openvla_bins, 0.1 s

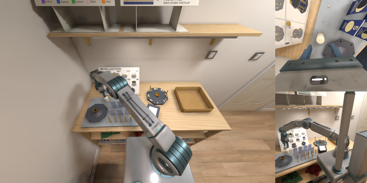R -324 20 879, 0 67 74, 44 67 -60, 64. Base. Head -1 49. Camera 811, 0 -66 -75

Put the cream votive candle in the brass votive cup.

128 128 128 128 128 128 148 128 128 128 128 128
